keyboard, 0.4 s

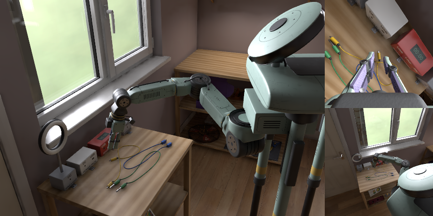R -262 792 1159, -28 96 2, -38 -13 92, 24. Base. Camera 1664, -2 47 88, 100 3 0

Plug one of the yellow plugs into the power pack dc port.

> d6 f22 w18 k3 q4 l7
